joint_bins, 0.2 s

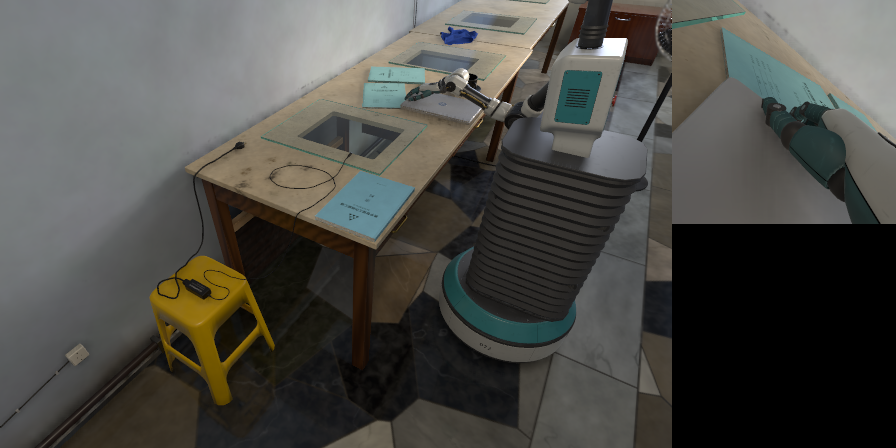R joints 28 17 89 14 -56 2, 640 -343 776, 30 -2 -95, 95 -4 30, 18, tips 68 88 86, 30 117 116, 5 124 124, -19 118 118, -43 99 103. Torso joints 250. Base. Camera 8 1392 1579, 41 -64 -65, -85 -53 -2

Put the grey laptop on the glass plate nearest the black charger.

107 135 154 129 124 138 40 128 128 128 128 128 128 128 128 128 127 127 128 128 128 128 128 128 128 128
